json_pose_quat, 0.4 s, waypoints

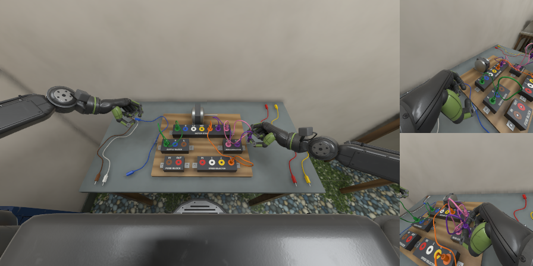R 373 -189 124, -5 79 -62, 100 6 0, 2, tips 18 35 107, 18 58 108, 7 46 61, -10 44 55, -23 43 50. L 440 251 154, -25 -53 -81, -91 42 0, 12, tips 17 -28 107, 17 -66 108, 6 -44 74, -10 -40 66, -22 -39 60. Base. Head 0 56. Camera 93 0 585, 56 0 -83, 0 -100 0
{"right": {"position": [0.373, -0.189, 0.124], "rotation": [0.318, -0.617, -0.654, -0.300], "gripper": 0.002, "thumb": [0.018, 0.035, 0.107], "index": [0.018, 0.058, 0.108], "middle": [0.007, 0.046, 0.061], "ring": [-0.010, 0.044, 0.055], "little": [-0.023, 0.043, 0.050]}, "left": {"position": [0.440, 0.251, 0.154], "rotation": [0.261, 0.512, -0.802, 0.166], "gripper": 0.012, "thumb": [0.017, -0.028, 0.107], "index": [0.017, -0.066, 0.108], "middle": [0.006, -0.044, 0.074], "ring": [-0.010, -0.040, 0.066], "little": [-0.022, -0.039, 0.060]}, "base": [0.000, 0.000, 0.000], "head": [0.002, 0.979]}

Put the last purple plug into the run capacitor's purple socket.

{"right": {"position": [0.374, -0.172, 0.107], "rotation": [0.334, -0.614, -0.643, -0.314], "gripper": 0.000, "thumb": [0.018, 0.047, 0.099], "index": [0.021, 0.045, 0.101], "ring": [-0.010, 0.043, 0.055], "little": [-0.022, 0.042, 0.050]}, "left": {"position": [0.440, 0.251, 0.155], "index": [0.018, -0.066, 0.107], "middle": [0.006, -0.044, 0.075], "ring": [-0.010, -0.040, 0.065], "little": [-0.021, -0.039, 0.059]}, "head": [0.002, 0.976]}
